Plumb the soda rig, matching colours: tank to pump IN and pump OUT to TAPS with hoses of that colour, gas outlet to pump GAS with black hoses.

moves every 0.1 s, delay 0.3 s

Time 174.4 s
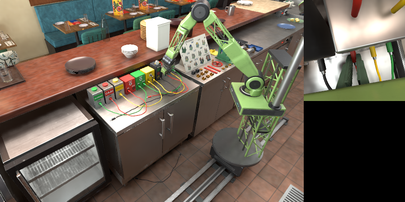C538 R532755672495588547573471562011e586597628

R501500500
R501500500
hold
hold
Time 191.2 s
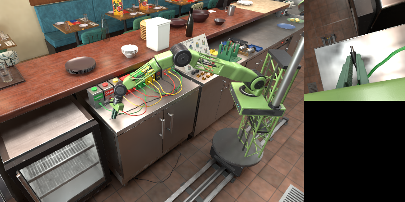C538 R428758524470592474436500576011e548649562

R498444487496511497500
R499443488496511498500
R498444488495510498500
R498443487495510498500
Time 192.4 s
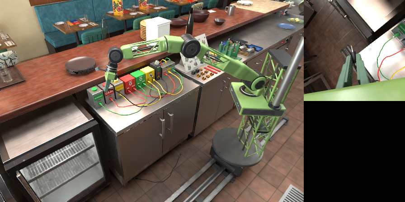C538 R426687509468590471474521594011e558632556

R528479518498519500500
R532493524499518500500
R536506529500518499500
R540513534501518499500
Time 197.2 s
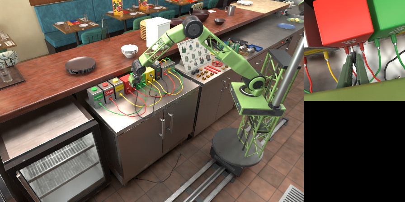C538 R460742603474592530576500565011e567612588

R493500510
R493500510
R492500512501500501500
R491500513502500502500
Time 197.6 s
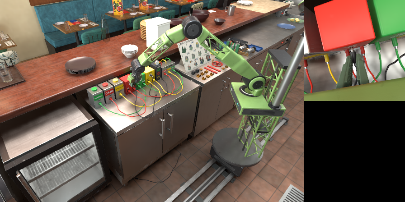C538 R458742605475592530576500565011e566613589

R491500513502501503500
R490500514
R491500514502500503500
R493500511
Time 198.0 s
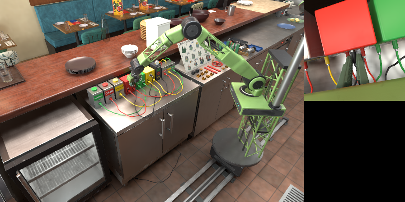C538 R457742607475592530576500565011e565615591

R496499506502500501500
R499499501501500500500
R501499499500500500500
R502499499
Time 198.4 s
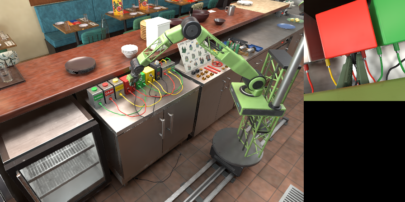C538 R456742608474592529576501565011e565615591

R502499499
hold
hold
R502499500500501499510
R502499499500501499509
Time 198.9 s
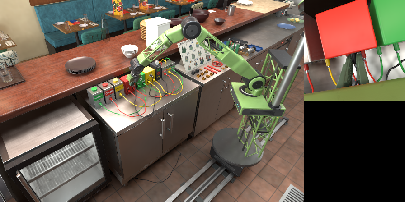C538 R456742608474592529576501565011e565615591

hold
hold
hold
hold
hold
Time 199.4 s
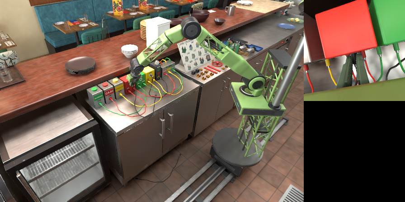C538 R456742608475592529576500565013e565615591

hold
R503494498
R507484494
R516481492500505500500
R526491491500511500500
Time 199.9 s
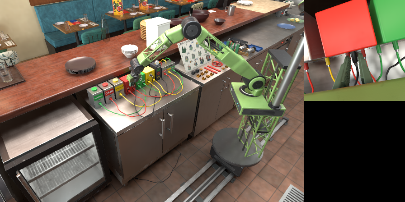C538 R456742607475592529576500565021e565615591

R533504492500516500500
R536510493500518500500
R537513494500518499500
R536514494500518499500
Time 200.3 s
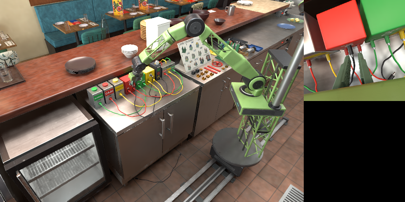C538 R463736604477592531581500559021e570609588

R536513494500518500500
R536514494500518500500
R537514494500518499500
R537514493500518499500
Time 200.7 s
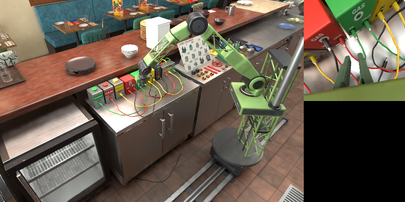C538 R478741602486592536593500536021e573606585

R535513493500517499500
R534512494500517499500
R529511495500515499500
R522509496500511500500
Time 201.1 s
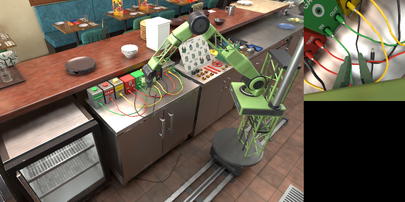C538 R494747599496592539600500510021e575604582

R513505498500506500500
R506502499
hold
hold
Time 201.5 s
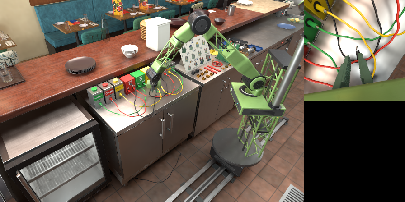C538 R506752597504592539599500489021e576603580

hold
hold
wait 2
R501509508500501500500
R501518514500502500500
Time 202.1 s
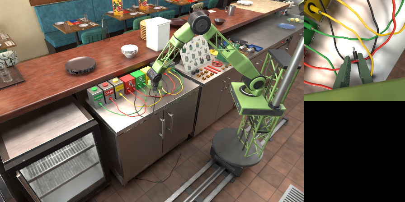C538 R508752596505592539599500487021e576603580

R501524512
R501523504
R500517500
R500511499
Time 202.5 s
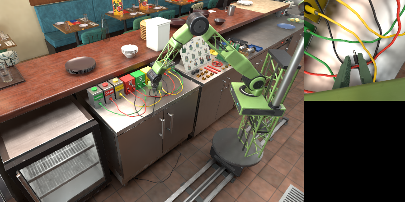C538 R508757600506592539599500485021e574605582

R499504492
R498500486
R498500488
hold
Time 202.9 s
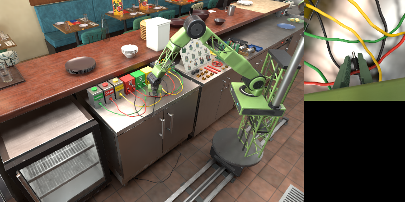C538 R508764600506592539599500485021e570610582

hold
hold
R500501500500500500490
R500501500500500500490
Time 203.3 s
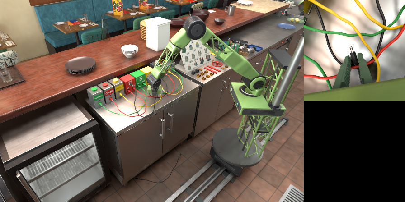C538 R507764596506592539599500485021e569611579

R500501500500500500491
R500500500500500500493
R500500500500500500493
R500500500500500500494
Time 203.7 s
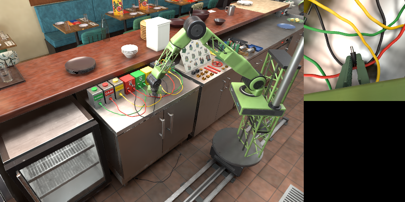C538 R507764596506592539599500485013e569611579

hold
hold
R501488504
R502474508
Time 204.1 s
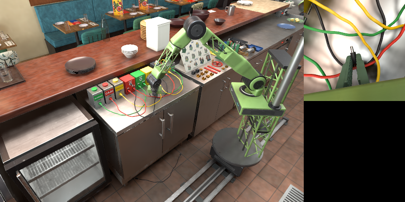C538 R507764596506592539599500485012e569611579

R502463511
R501462513500499499500
R498463518500494497500
R497467523500489496500
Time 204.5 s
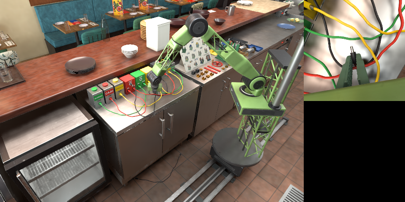C538 R508757599506592539599500485012e572607581

R505479526500485495500
R516489528500483494500
R525496529500482494500
R530499530501482493500
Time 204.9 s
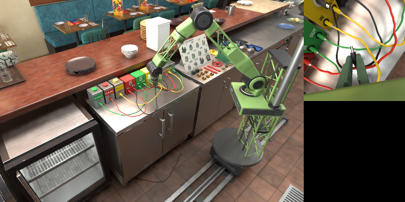C538 R507742607505592539600496496012e580598586

R530500532501482493500
R526501532502482494500
R521502535502482494500
R516503537503482494500
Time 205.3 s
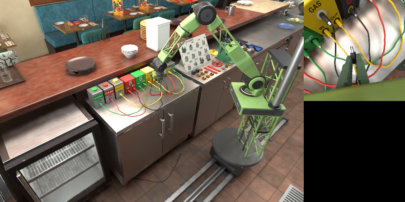C538 R518741619503591541596486523012e586592593

R509504541503482494500
R503505541503483495500
R497507540503486496500
R491509537503489497500
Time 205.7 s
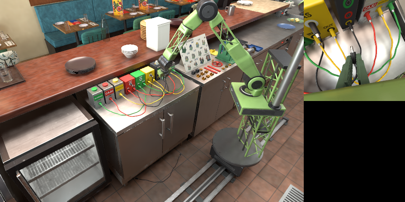C538 R526742635499590544585477547012e590589601

R488510529502493498500
R488508519
R492505509
R497502503
